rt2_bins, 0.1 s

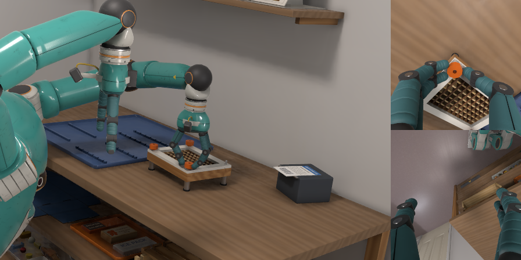R 292 -329 270, 0 0 -100, 0 100 0, 126, tips 0 -75 146, 12 74 147, -12 74 147. L 555 80 85, 0 0 -100, -89 45 0, 23, tips 0 20 145, 12 -19 146, -12 -20 146. Base. Camera 177 -1576 637, 22 94 -26, 97 -20 11

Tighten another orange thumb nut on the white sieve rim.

0 128 128 128 128 128 128 0 128 128 128 128 128 128 128 128 128 128 128 128 128 128 169 202 128 128 128 128 128 128 128 128 128 128 128 128
